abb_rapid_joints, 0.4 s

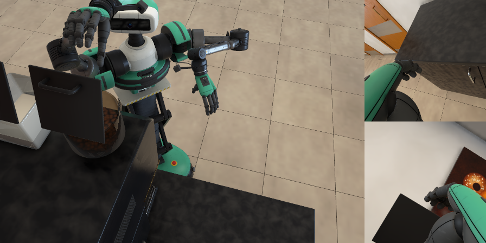R joints 152 26 -95 59 -138 76 -132, 494 -277 867, 77 -48 -42, 34 -24 91, 90, tips 15 -6 124, 21 99 126, 4 99 125, -12 100 122, -28 99 105. L joints 92 63 -65 139 77 -94 71, 353 140 292, -1 -4 -100, -100 5 1, 96, tips 15 23 118, 21 -116 118, 4 -117 119, -13 -117 115, -28 -113 96. Torso joints 441. Camera 1039 -364 1314, -50 30 -81, 50 87 1
T_ROB_R: MoveAbsJ [152.0,26.3,-95.0,59.1,-138.4,75.7,-132.0], vmax, fine, tool0;
T_ROB_R: g_MoveTo 90.1;
T_ROB_R: Set_thumb [14.8,-5.7,124.4];
T_ROB_R: Set_index [20.6,99.3,125.6];
T_ROB_R: Set_middle [4.1,99.5,125.4];
T_ROB_R: Set_ring [-12.2,100.3,121.7];
T_ROB_R: Set_little [-27.9,99.3,105.0];
T_ROB_L: MoveAbsJ [92.4,62.6,-65.4,138.8,76.6,-94.0,71.1], vmax, fine, tool0;
T_ROB_L: g_MoveTo 96.0;
T_ROB_L: Set_thumb [15.5,22.9,117.6];
T_ROB_L: Set_index [21.0,-116.2,117.6];
T_ROB_L: Set_middle [3.9,-116.5,119.2];
T_ROB_L: Set_ring [-13.0,-117.1,115.2];
T_ROB_L: Set_little [-28.0,-113.2,95.8];
Set_torso [441.2];

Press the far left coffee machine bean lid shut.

T_ROB_R: MoveAbsJ [150.0,17.7,-101.6,46.4,-147.8,73.9,-130.6], vmax, fine, tool0;
T_ROB_R: Set_thumb [15.0,-5.8,124.4];
T_ROB_R: Set_index [20.6,99.4,125.6];
T_ROB_R: Set_middle [4.1,99.9,125.4];
T_ROB_R: Set_ring [-12.2,99.8,121.7];
T_ROB_L: MoveAbsJ [92.4,62.6,-65.3,138.8,76.6,-94.0,71.2], vmax, fine, tool0;
T_ROB_L: Set_thumb [15.4,22.4,117.2];
T_ROB_L: Set_index [20.9,-116.2,117.6];
T_ROB_L: Set_middle [3.9,-115.9,119.6];
T_ROB_L: Set_ring [-13.0,-117.1,115.1];
T_ROB_L: Set_little [-28.2,-114.0,95.2];
